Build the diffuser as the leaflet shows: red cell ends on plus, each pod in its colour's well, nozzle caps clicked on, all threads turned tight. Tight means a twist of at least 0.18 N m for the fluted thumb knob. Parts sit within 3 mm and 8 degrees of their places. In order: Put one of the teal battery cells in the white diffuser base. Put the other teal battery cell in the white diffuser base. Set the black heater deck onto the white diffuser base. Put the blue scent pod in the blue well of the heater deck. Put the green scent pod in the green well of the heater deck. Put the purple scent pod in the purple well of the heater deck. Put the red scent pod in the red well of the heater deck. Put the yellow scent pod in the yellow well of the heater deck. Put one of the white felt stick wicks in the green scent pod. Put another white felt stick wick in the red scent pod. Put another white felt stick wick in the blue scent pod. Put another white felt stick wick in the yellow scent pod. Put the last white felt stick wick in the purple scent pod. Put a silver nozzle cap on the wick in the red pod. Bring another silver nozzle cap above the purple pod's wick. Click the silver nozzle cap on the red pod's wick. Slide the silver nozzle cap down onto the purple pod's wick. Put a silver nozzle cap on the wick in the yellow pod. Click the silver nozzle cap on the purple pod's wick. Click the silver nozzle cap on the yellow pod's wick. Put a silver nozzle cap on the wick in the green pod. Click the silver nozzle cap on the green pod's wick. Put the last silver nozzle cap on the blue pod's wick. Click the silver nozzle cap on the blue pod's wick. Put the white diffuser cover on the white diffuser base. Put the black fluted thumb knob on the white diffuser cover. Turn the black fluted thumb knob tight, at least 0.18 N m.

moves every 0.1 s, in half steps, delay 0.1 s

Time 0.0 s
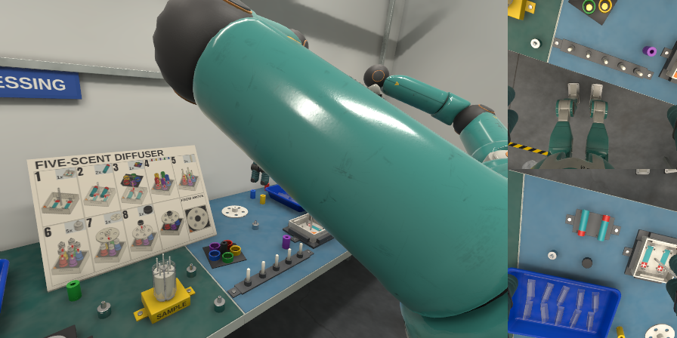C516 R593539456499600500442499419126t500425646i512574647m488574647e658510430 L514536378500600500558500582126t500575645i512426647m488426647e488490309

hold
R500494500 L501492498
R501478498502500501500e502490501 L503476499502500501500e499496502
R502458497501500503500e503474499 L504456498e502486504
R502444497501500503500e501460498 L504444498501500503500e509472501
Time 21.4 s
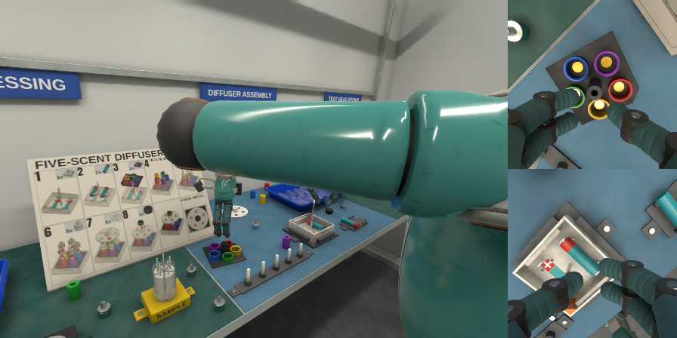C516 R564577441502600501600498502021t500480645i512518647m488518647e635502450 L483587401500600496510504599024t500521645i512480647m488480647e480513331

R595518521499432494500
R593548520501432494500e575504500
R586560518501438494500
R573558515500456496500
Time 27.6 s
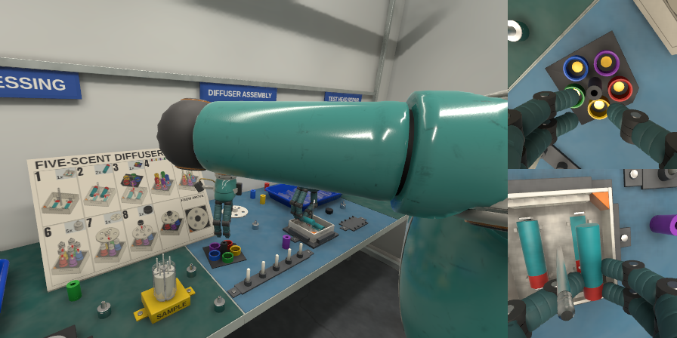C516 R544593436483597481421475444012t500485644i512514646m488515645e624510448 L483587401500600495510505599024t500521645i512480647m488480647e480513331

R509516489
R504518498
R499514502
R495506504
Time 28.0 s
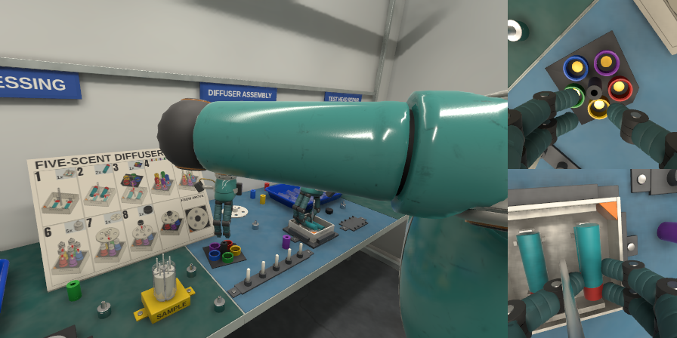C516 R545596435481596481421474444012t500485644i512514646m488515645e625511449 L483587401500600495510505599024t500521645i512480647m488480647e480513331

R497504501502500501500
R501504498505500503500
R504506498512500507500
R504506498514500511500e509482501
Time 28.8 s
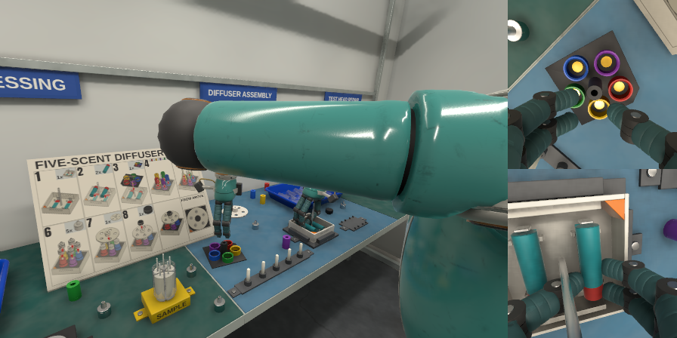C516 R545598435476596489423474442012t500485644i512514646m488515645e626509449 L483587401500600495510505599024t500521645i512480647m488480647e480513331

Rt500513495i500486495m500490497 L498508499
Rt500504498i500495498m500497499 L498518499500498500500
R500502500t500499500i500501500m500501500 L498532499
Rt500498500i500502500m500502500 L498540499t500497500i500504500m500504500
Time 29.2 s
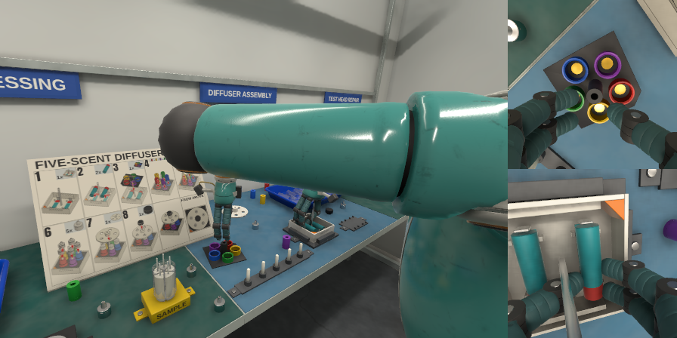C516 R545598435476596489423474442014t500484644i512515647m488516646e626509449 L483591401500600495509505599024t500521645i512480647m488480647e480515331

Rt500498500i500503500m500503500 L500540500t500496500i500505500m500505500
Ri500502500m500502500 L500532500t500496500i500505500m500505500
Ri500502500 L500518500t500496500i500505500m500505500
Ri500502500m500499500 L500506500t500496500i500505500m500505500
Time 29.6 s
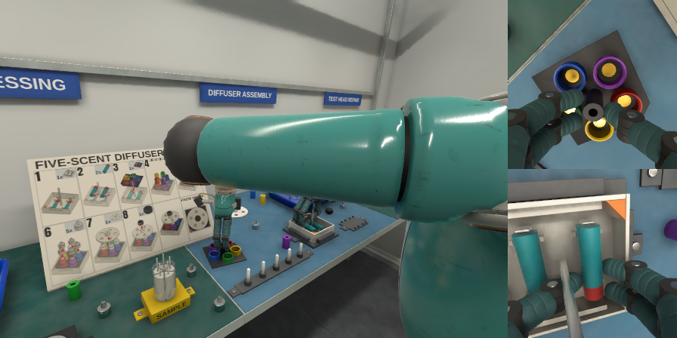C516 R545598435476596489423474442018t500482644i512516646m488518646e626509449 L483598401500600495509505599015t500517645i512485647m488485647e481519332

Lt500496500i500505500m500505500
Ri500503501 Lt500496500i500506500m500506500
Lt500501500i500501500m500506500
Lt500497499i500504499m500503499
Lt500488495i500510496m500508496
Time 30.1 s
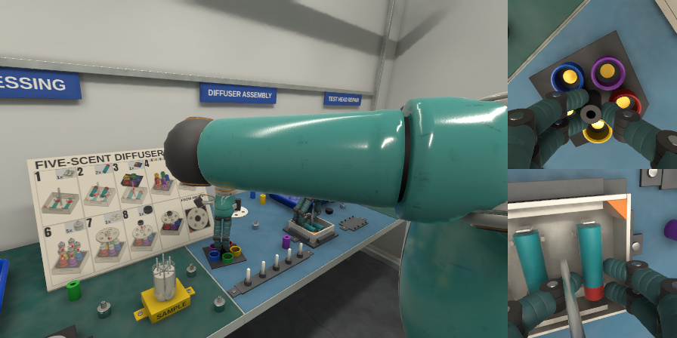C516 R545598435476596489423474442018t500482644i512517646m488517646e626509449 L483598401500600495509505599009t500516646i512489647m488491647e481519332

Lt500483492i500512494m500510494
Lt500484493
R500498500i500503501 Li500512495m500510496
R500492500
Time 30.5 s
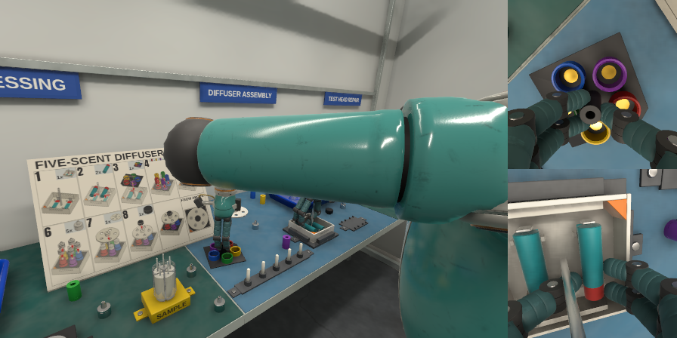C516 R545598435476596489423474442018t500482644i512517646m488517646e626509449 L483598401500600495509505599006t500513645i512490646m488491646e481519332

R500484500503500499500t500502501i500502500m500497500
R499480497505492492500i500499500m500497501 Lm500511495
R500484496507480485500t500503501i500499500m500497501
R501490494509462485500t500504501m500496501
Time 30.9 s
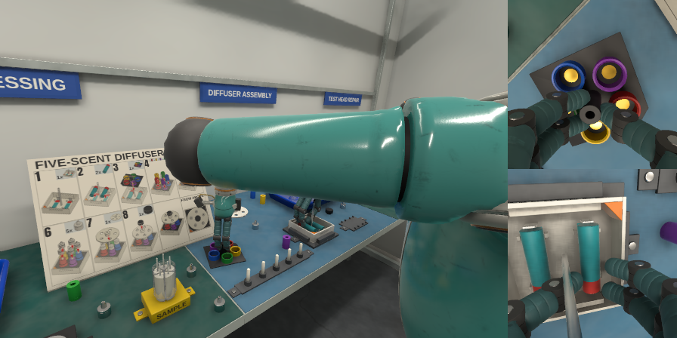C516 R546594434482598491426480436015t500484645i512518647m488515647e623506448 L483598401500600495509505599006t500513645i512490647m488491646e481519332

R501498494511446486500t500504500m500495500
R501500494513440487500t500501500i500498500m500498500
R503500492512438489500t500506497i500493498m500495498
R501500494512442491500t500502500i500496500m500498500
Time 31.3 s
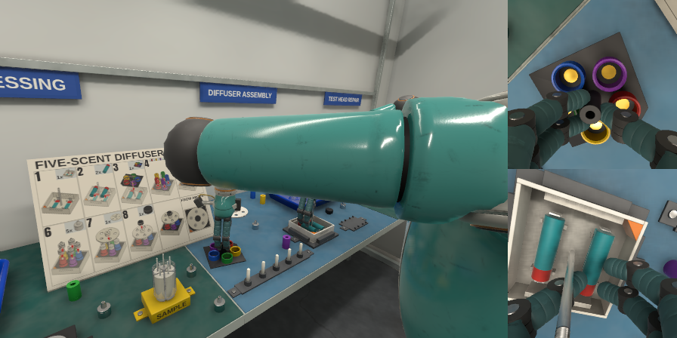C516 R546594433495600495459493409009t500488645i512516647m488511647e617505446 L483598401500600495509505599006t500513645i512490647m488491646e481519332

R500502496511448493500i500495500
R502508497508468495500i500496500
R503518499i500498500
R502530501t500506498i500496499m500495498
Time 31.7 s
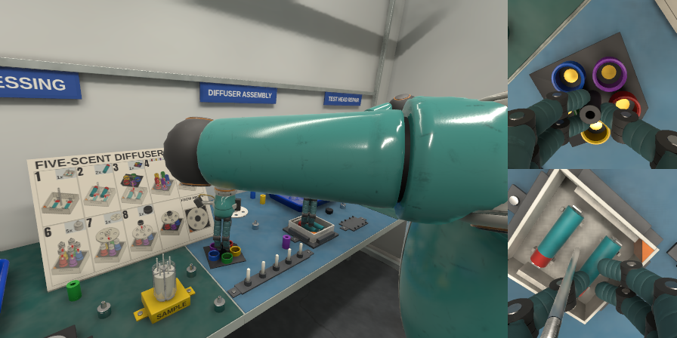C516 R546594432499600500483500401005t500489646i512512646m488510647e613505445 L483598401500600495509505599006t500513645i512490647m488491646e481519332

R502540501t500508497i500496499m500494498
R503536502m500495498
R502524497
Ri500501501
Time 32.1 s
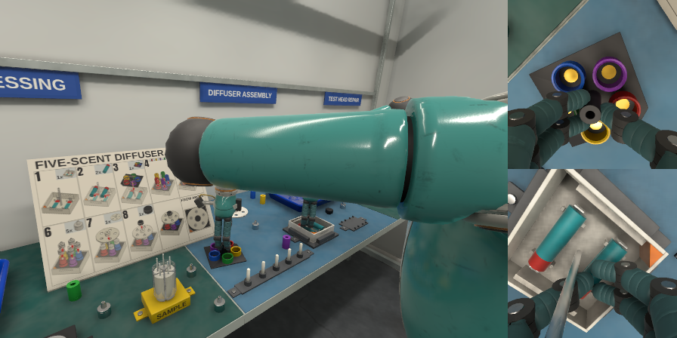C516 R546597433499600501483501401000t500492644i512507644m488507646e613507444 L483598401500600495509505599006t500513645i512490647m488491646e481519332

R502524497
R502520497 L501494503
R502498497 L512476503500506500500
R502472497 L528454504500518500500
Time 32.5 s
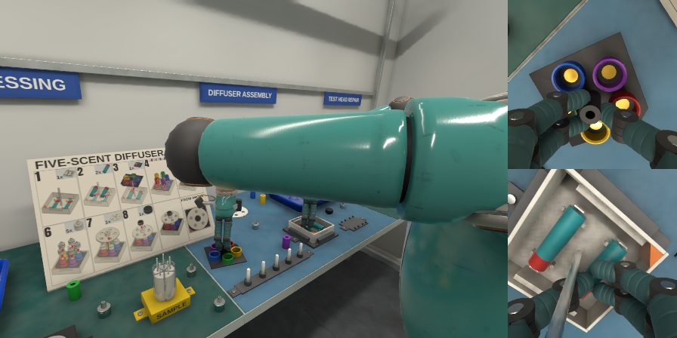C516 R547597432499600501483501401000t500493644i512507644m488507645e613506445 L484597401500600495511505599006t500513645i512490647m488491646e481518332

R503434502t500499500i500504501m500502500 L553442505502550501500e498458503
R508408505t500488502i500510502m500511501 L576442503502582501500
R524406515500500500500t500482502i500514501m500516501 L584452501500596500500t500484493i500514494m500512495
R536410525500498500500i500512501m500514501e551442506 L583462502498598499500t500482492i500516493m500513494
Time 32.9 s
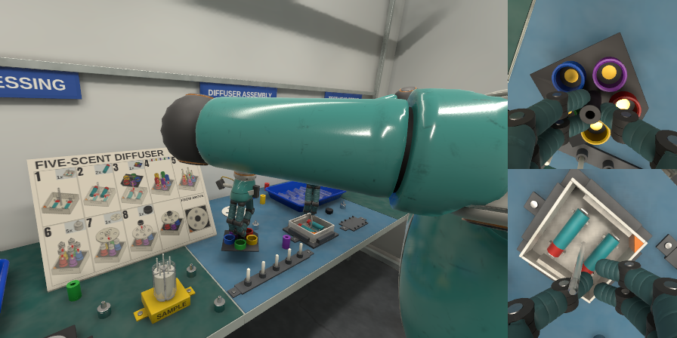C516 R549579434499600501483501401012t500485645i512515646m488514646e619496446 L499584402496600497561504579006t500513645i512490647m488491646e481510333

R554424538498496499500t500490501e566450508 L582466504500598500500t500480490i500518492m500515493
R569442548498494499500t500496500 L582466504500598500500
R581468552498494499500 L583470502500596500500
R585486557500492500500 L582470504500596500500i500517492
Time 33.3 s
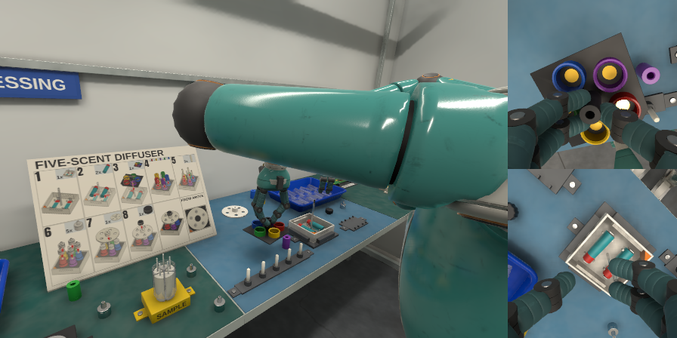C516 R564566443499600500487500401029t500476645i512522646m488522646e636488448 L517577403494600501598506517005t500513645i512490647m488492646e484506339

R586504558501492498500 L582472504500598500500
R586514558501494498500 L581472503501598498500
R585524557498494499500 L581474503501598498500e524484529
R583532556498494499500 L581476503501598498500e529484532
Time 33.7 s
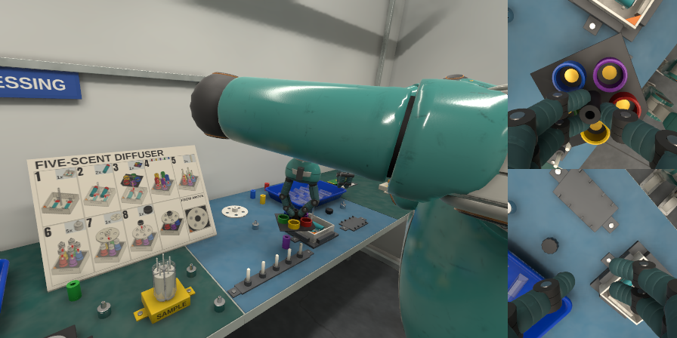C516 R583568456499600500493500400029t500476645i512522646m488522646e655489448 L536570403496600505583506445005t500513645i512490647m488492646e489503345

R571536549501494498500 L581476503501596498500
R554534538 L581476503501594498500
R530522521 L573478503501574498500
R510508506500500500500 L562482503501548498500
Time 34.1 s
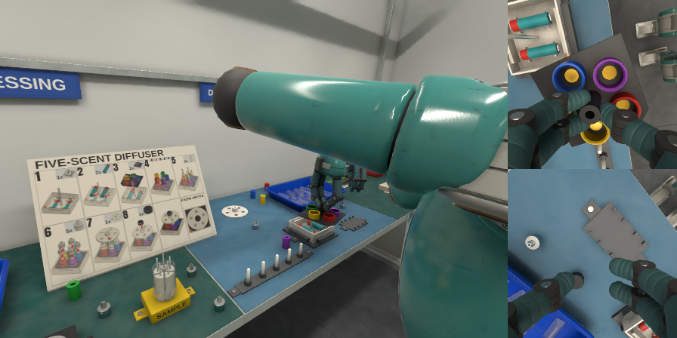C516 R595575465499600500495500400029t500476645i512522646m488522646e663492447 L553565404500600507531507405005t500513645i512490647m488492646e496501353

R500500500 L537490502498524499500
hold
Lt500486494i500513494m500511495
hold
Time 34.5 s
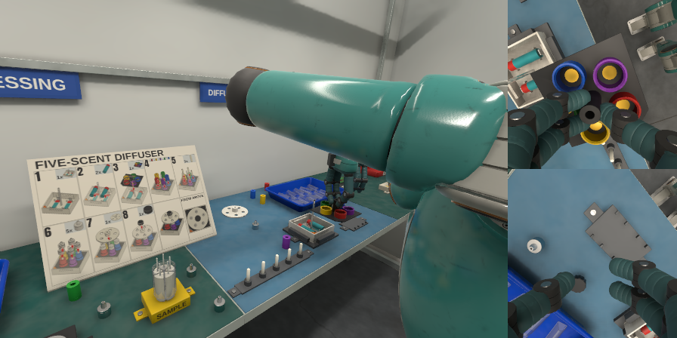C516 R595575465499600500495500400029t500476645i512522646m488522646e663492447 L558564405501600506520506402005t500513645i512490647m488491646e499500355

hold
Lm500510496
L497498517
L488496549502500501500
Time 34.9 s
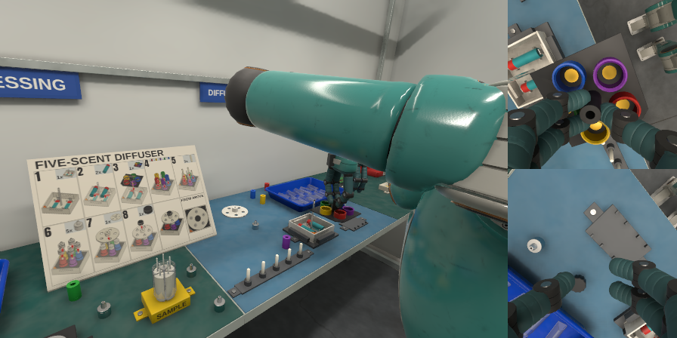C516 R595575465499600500495500400029t500476645i512522646m488522646e663492447 L557564406501600506521506402006t500513645i512490647m488491646e499500356

L482496578
L478500600
L478506600501500503500t500485493m500511495
L481512587t500483492i500515493m500513494
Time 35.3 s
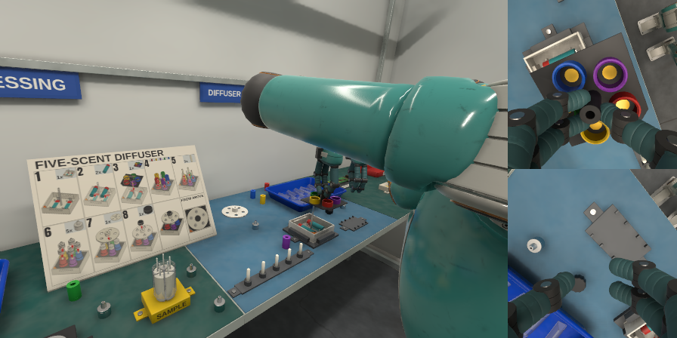C516 R595575465499600500495500400029t500476645i512522646m488522646e663492447 L553564426500600506521506402006t500513645i512490647m488491646e508502363

L486512560t500481491i500517492m500514493
L493506526t500480490m500515493
hold
Lt500483492i500516493m500513495
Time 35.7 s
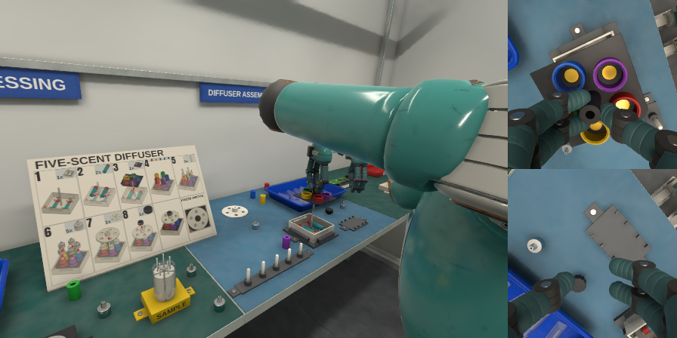C516 R595575465499600500495500400029t500476645i512522646m488522646e663492447 L551565433500600506521506402005t500513645i512490647m488492646e513503366

L500500500502500501500t500486494i500513494m500510496
L500502500
L502506501504498500500
L502510501
